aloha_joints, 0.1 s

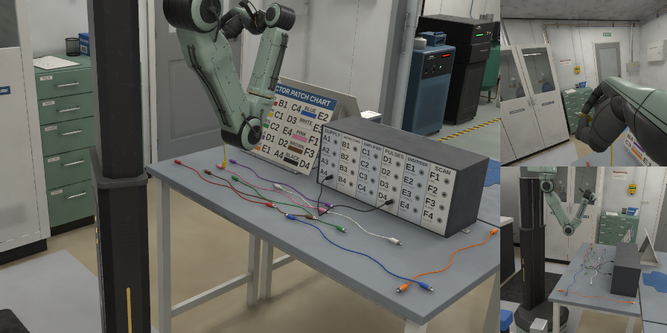R joints -29 23 139 79 -103 30, 240 370 530, -67 43 -61, 27 90 34, 0, tips 22 43 129, 24 69 131, 8 54 76, -13 52 67. Torso joints 808. Base. Camera -266 -1411 831, 32 87 -37, 95 -32 4
[-0.504, 0.396, 2.426, 1.384, -1.806, 0.519, 0.00, 0.022, 0.043, 0.129, 0.024, 0.069, 0.131, 0.008, 0.054, 0.076, -0.013, 0.052, 0.067, 0.808, 0.000, 0.000, 0.000]

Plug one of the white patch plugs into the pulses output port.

[-0.504, 0.396, 2.426, 1.383, -1.806, 0.519, 0.00, 0.023, 0.049, 0.126, 0.025, 0.062, 0.128, 0.008, 0.053, 0.076, -0.013, 0.052, 0.067, 0.808, 0.000, 0.000, 0.001]
